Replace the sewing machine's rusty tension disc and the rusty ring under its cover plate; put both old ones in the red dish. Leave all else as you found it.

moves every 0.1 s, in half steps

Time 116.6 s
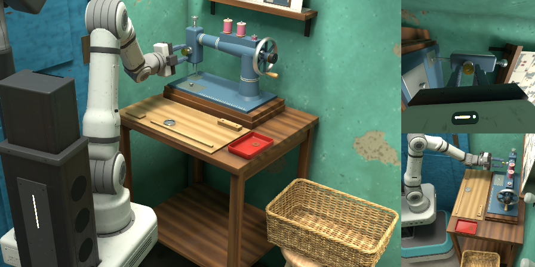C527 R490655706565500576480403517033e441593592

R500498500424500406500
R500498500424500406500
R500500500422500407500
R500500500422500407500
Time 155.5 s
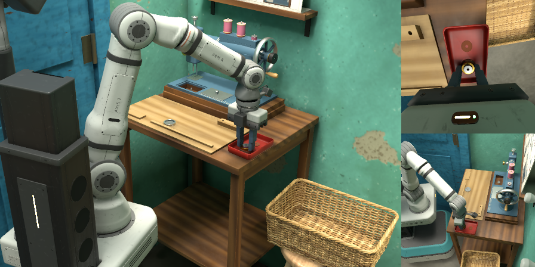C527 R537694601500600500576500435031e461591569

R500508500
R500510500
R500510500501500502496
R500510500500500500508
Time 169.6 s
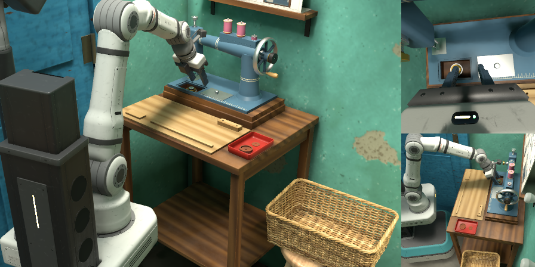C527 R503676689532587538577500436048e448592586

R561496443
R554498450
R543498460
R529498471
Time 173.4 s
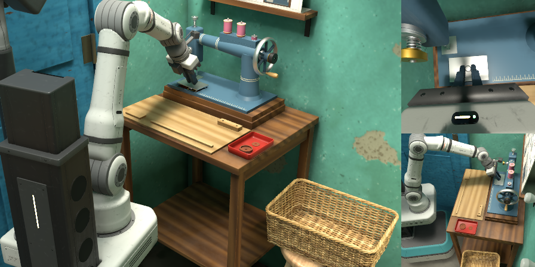C527 R497680695531587539576502435014e448594591

R497508502
hold
hold
hold
R499502498
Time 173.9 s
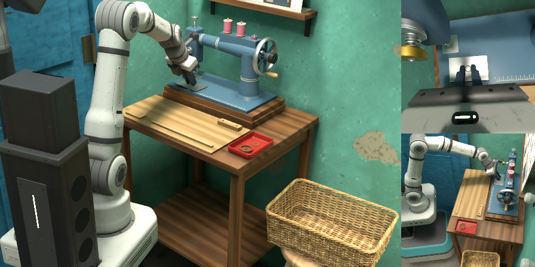C527 R496681696531587539576503435014e448594592

R498504497
R496504498
R499504498
hold
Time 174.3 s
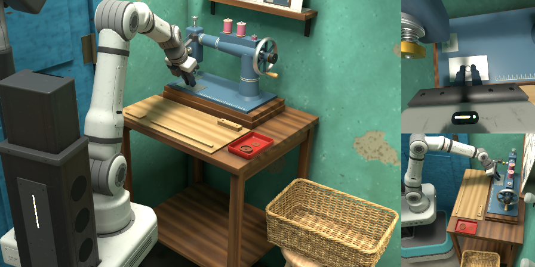C527 R496682695531587539576503435014e448594592

R503502498
R503502498499502498500
R503500498498502497500
hold
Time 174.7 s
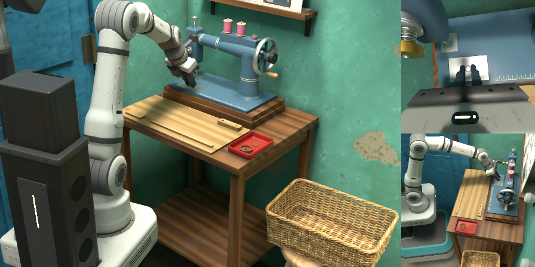C527 R496682695531587539576502435014e448594592

R503500498
R503500498500500500500
hold
hold
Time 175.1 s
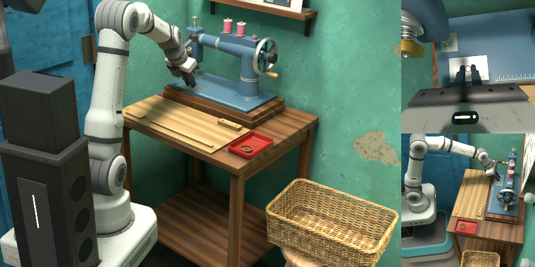C527 R496682695532587539576501435014e448594592

hold
R502500499499502498500
R499500498
R496500498
R495500496
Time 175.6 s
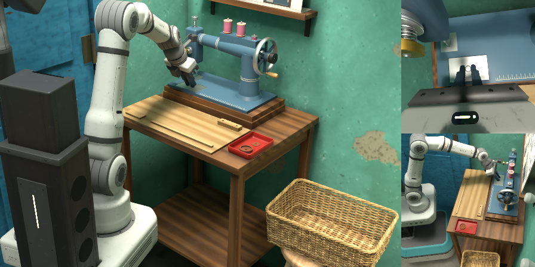C527 R496682695533586538575501434014e448594592

R494500494
R493500493
hold
R492502491
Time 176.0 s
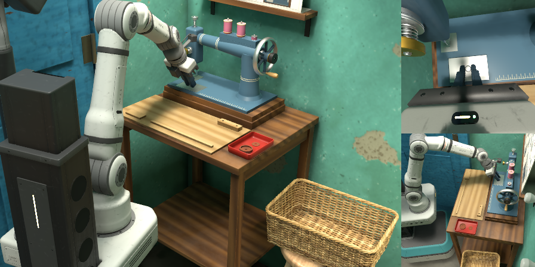C527 R496682695534586539575500434014e447594591

hold
R492502491497500502500
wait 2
R495502496
R499504498497500502512
hold
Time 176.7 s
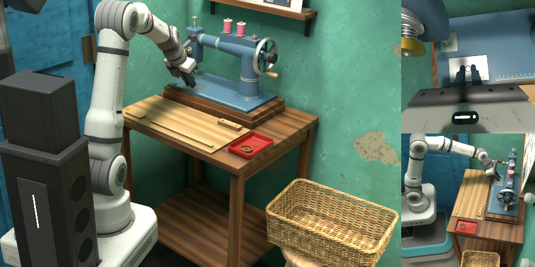C527 R496682695533586539575500434014e447594592

hold
hold
hold
hold
R500494500
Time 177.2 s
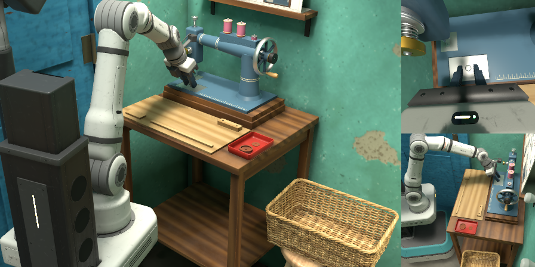C527 R496682695533586538575500434026e447594592

R499484498
R493468490
R483458478
R470450462500498500500
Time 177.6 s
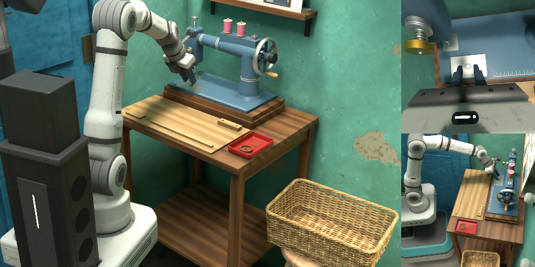C527 R494677693533587538575500434026e446593588

R463448455500498500540
R463454455500498500540
R469464463500498500540
R478478474498498501540
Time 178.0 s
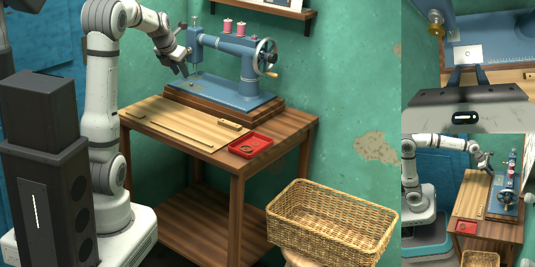C527 R488669686532586539576500435035e442589577

R486486483
R495494492
hold
hold
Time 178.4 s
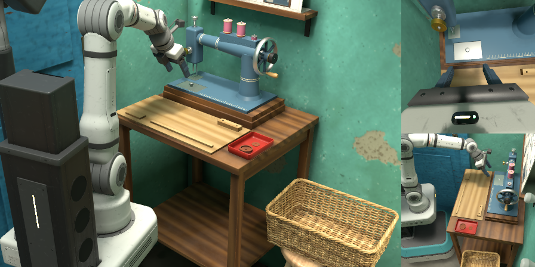C527 R485666683532587538577500436070e441589574

hold
hold
hold
hold
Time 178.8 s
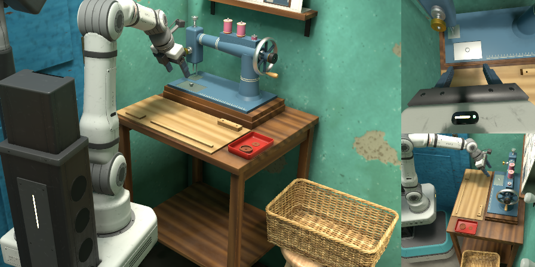C527 R485666683532587538577500436070e441589574

hold
hold
hold
hold
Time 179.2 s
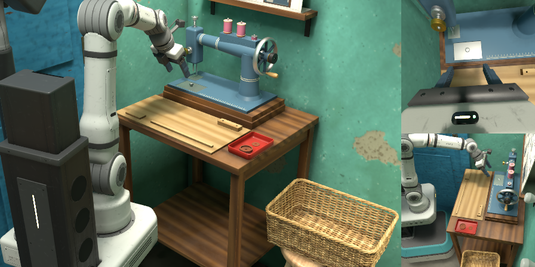C527 R485666683532587538577500436070e441589574

done
